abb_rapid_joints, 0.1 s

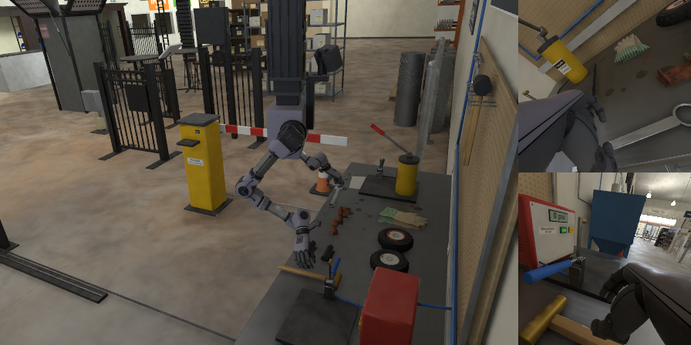R joints -46 -1 105 -63 -62 143, 161 -398 92, 40 -25 -88, -23 -96 17, 39, tips 15 20 124, 23 74 125, 5 74 125, -13 74 122, -34 75 109. L joints -48 38 108 4 -23 37, 230 435 69, 0 0 -100, -100 -6 0, 20, tips 16 -22 108, 23 -71 110, 5 -43 75, -11 -40 66, -27 -37 60. Torso joints 694. Base. Camera 284 -1771 1196, -23 88 -42, 97 23 -5
T_ROB_R: MoveAbsJ [-45.9,-1.1,105.3,-62.7,-62.1,142.7], vmax, fine, tool0;
T_ROB_R: g_MoveTo 38.5;
T_ROB_R: Set_thumb [15.0,20.3,123.9];
T_ROB_R: Set_index [22.9,73.6,125.5];
T_ROB_R: Set_middle [5.0,73.9,125.0];
T_ROB_R: Set_ring [-13.2,74.1,121.8];
T_ROB_R: Set_little [-33.9,74.7,109.3];
T_ROB_L: MoveAbsJ [-48.5,37.6,108.1,3.5,-22.9,36.9], vmax, fine, tool0;
T_ROB_L: g_MoveTo 19.7;
T_ROB_L: Set_thumb [15.7,-22.4,108.0];
T_ROB_L: Set_index [23.1,-70.7,109.5];
T_ROB_L: Set_middle [5.0,-43.4,74.7];
T_ROB_L: Set_ring [-11.3,-40.3,66.1];
T_ROB_L: Set_little [-27.0,-37.3,59.7];
Set_torso [694.0];
Set_base [0.0,0.0,0.0];

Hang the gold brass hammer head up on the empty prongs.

T_ROB_R: MoveAbsJ [-46.1,-0.9,105.3,-62.7,-62.1,142.8], vmax, fine, tool0;
T_ROB_R: g_MoveTo 38.3;
T_ROB_R: Set_thumb [15.3,20.8,124.2];
T_ROB_R: Set_index [22.9,73.3,125.5];
T_ROB_R: Set_ring [-13.5,73.9,121.8];
T_ROB_R: Set_little [-34.0,74.5,109.3];
T_ROB_L: MoveAbsJ [-48.5,37.5,108.2,3.5,-23.0,36.7], vmax, fine, tool0;
T_ROB_L: g_MoveTo 19.6;
T_ROB_L: Set_thumb [15.6,-22.3,108.0];
T_ROB_L: Set_index [23.0,-70.8,110.0];
T_ROB_L: Set_middle [5.0,-43.4,75.0];
T_ROB_L: Set_ring [-11.3,-39.7,65.5];
T_ROB_L: Set_little [-27.2,-37.2,59.7];
Set_base [7.3,8.2,0.3];
